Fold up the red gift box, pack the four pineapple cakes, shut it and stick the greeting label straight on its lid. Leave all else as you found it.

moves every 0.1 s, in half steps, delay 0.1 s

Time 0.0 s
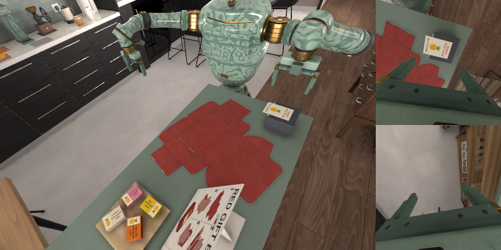C549 R409631468499600500582500443110e421586539 L585617386500600500582500442110e646591410

hold
B499498503
B497493512
L500498503 B495485523
R500498503 B492477535
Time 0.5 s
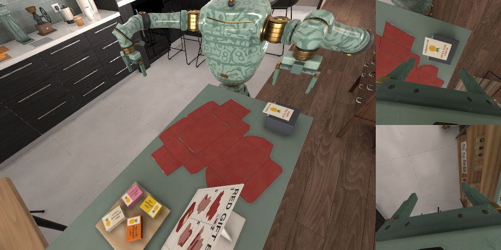C549 R410631466499600500583501445110e420586539 L587617388500600500583500444110e647591413

B490470546
B488463556
B487457565
B485453572
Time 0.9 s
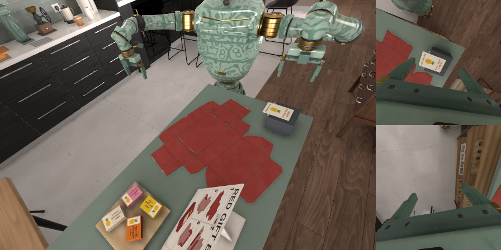C549 R411631457499600500590501457110e412586530 L598617404500600500590500456110e653591434

B485450577
B484447580
B484446582
B484446581
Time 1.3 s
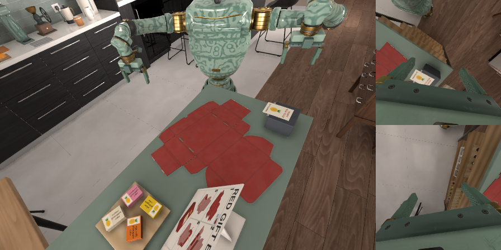C549 R416631441499600500598501478110e401586514 L610617432500600500597500478110e657591473

B484448579
B485451575
B486455569
R500500500 B487460561
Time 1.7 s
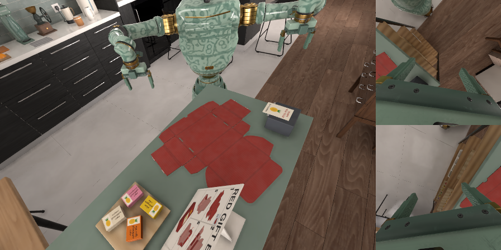C549 R424630428500600499600500500110e393586495 L615617462500600500600500500110e652591513

B489466552
B491472541
B493480530
B495488518
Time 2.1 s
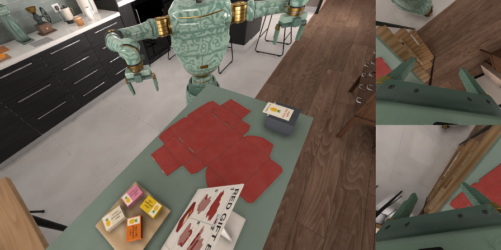C549 R430631420500600499599500515110e390586479 L614617483500600500599500515110e642591542

B498494508
B502492506
B505484511
B508473518
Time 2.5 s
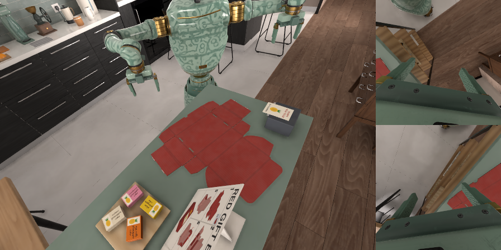C549 R431630417499600499598501518110e388586475 L613617485500600500598500518110e638591545

B512463524
B515455530
B517447535
B519441540
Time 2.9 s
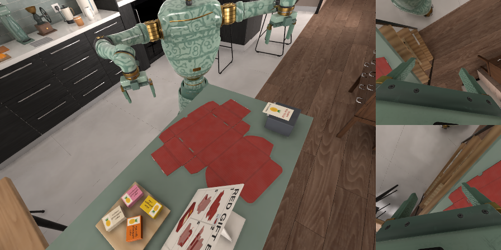C549 R427631405500600499597501525110e382586463 L604617485500600500597500525110e628591547

B521437543
B522434544
B522433545
B521434544
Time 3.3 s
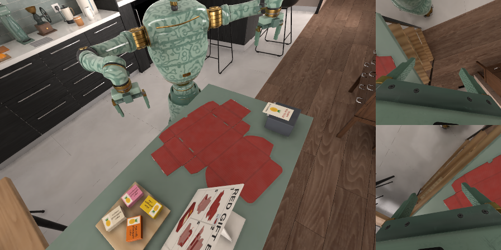C549 R423631384500600499593501537110e372586436 L589617485500600500593500536110e605591550

B520438542
L501500501 B519443539
B517449534
B514456529
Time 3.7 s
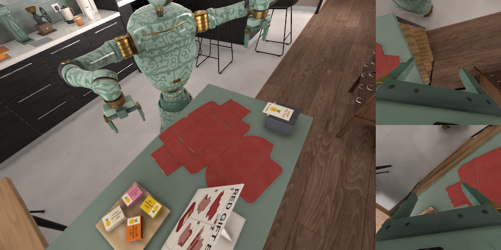C549 R422631361500600499587500549110e364586403 L573617484500600500588500548110e578591549

B510465523
B507476516
B504487509
hold
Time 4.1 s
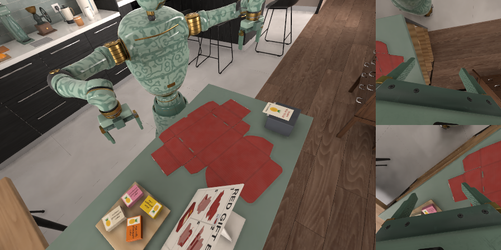C549 R423631352500600499585500553110e362586391 L567617482500600500585500553110e569591548

hold
hold
hold
hold
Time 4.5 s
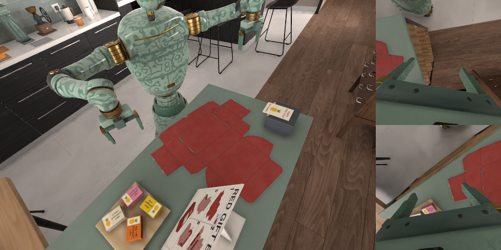C549 R423631353500600499585500553110e362586391 L567617483500600500585500553110e569591548

hold
hold
R500506500 L500504500
R500520500e500524494 L501518499e501514499
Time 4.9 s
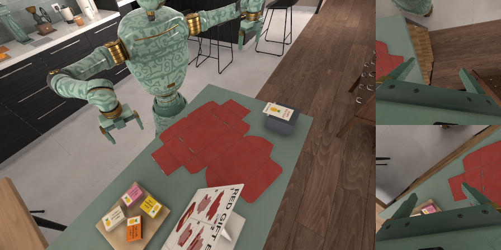C549 R423631353500600499585500553110e362586391 L567617482500600500585500553110e569591548

R500534500e500542492 L501532499e504528498
R500536500e498544490 L500536500e504534498
R500520500e497530494 L499524501e504526501
Re497514497 L497508506e500510503
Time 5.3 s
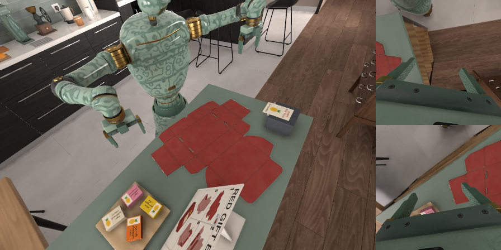C549 R423638352500600499585501553110e361594390 L567624482500600501585500553110e569597548

R497496503
hold
hold
hold
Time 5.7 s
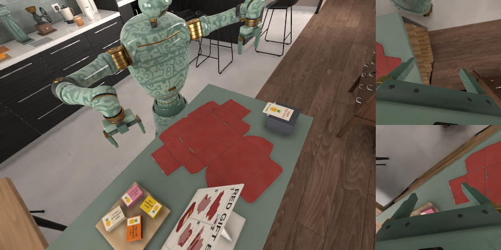C549 R423637353500600499585500553110e361594390 L567624483500600500585500553110e569597549

R500500500500454500500 L500498500500546500500
R500498500500408500500 L500498500500592500500
R500500500500388500500 L497500500500612500500e503500500
R499500501500388500500 L499500501500612500500
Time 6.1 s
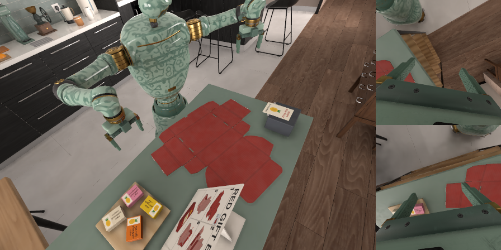C549 R423637352500600499547501588110e362597389 L567624482500600500600500503110e569597548

R499500501500388500500 L499498501500612500500
R499498501500388500500 L500500500500612500500e501500499
R501500501500386500500 L500500500500614500500
R501500501500386500500 L500498500500614500500e502496504
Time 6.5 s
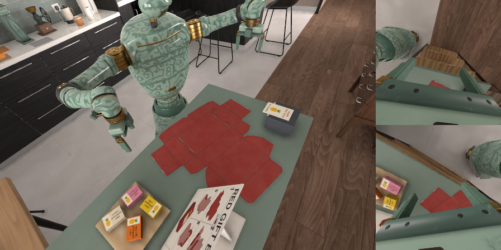C549 R423637353500600500468500595110e362601389 L567624482500600500571501429110e570598548

R500500500499388501500 L499498501500612500500
R499498501499388501500 L499498501499612499500
R499500501500388500500 L499500501500614500500e503500503
R501500501499392499491 L496504496499608499491
